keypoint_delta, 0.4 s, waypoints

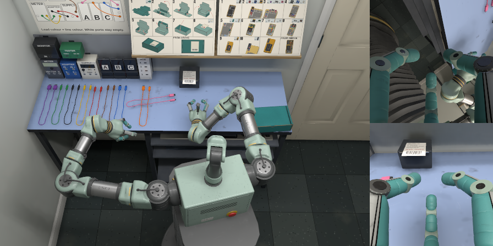R 54 1505 1174, 5 21 98, 86 49 -15, 36, tips 0 -26 147, 22 13 147, -22 13 147. L -290 1458 961, 51 79 34, -15 -30 94, 40, tips 0 28 147, 24 -14 147, -24 -14 146. Base. Camera 2421, -1 82 57, 100 1 0

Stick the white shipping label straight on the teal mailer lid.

R454537641501502498493498501t500500500i500500500m500500500 L499499500500499504501502496t500500500i500500500m500500500 B500500500
